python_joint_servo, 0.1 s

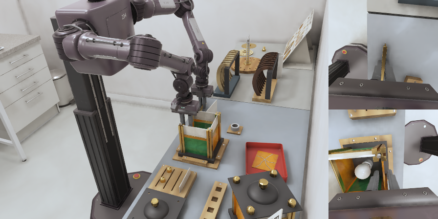R joints 91 8 -121 98 -58 -4 89, 387 0 124, 0 1 -100, -100 1 0, 22. L joints 71 64 -122 99 -42 -15 30, 345 339 13, 0 -1 -100, 100 -2 0, 8. Torso joints 823. Base. Camera 805 -986 882, -40 75 -53, 91 40 -11
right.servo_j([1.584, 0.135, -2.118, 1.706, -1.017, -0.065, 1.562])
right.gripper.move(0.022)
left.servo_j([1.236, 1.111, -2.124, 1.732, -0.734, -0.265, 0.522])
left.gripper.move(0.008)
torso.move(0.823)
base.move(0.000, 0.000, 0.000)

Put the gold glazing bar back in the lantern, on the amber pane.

right.servo_j([1.669, 0.172, -2.051, 1.789, -1.087, -0.009, 1.605])
left.servo_j([1.232, 1.108, -2.125, 1.728, -0.729, -0.265, 0.521])
left.gripper.move(0.000)
torso.move(0.825)
